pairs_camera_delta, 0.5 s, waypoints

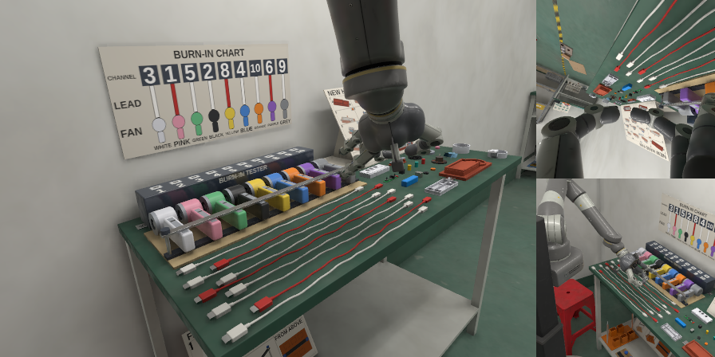R 288 -52 671, 49 38 79, -87 15 47, 15, tips 0 -21 158, 30 122 159, 0 18 160, -30 122 159. Base. Camera 341, -7 -94 -33

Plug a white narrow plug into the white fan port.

position x=+51 y=+73 z=+33 rotation rx=-5.1 ry=+10.4 rz=+31.3 grip=+1 thumb thumb_x=+0 thumb_y=+1 thumb_z=+0 index index_x=+0 index_y=+3 index_z=-3 middle middle_x=+0 middle_y=+1 middle_z=+0 ring ring_x=+0 ring_y=+3 ring_z=-3
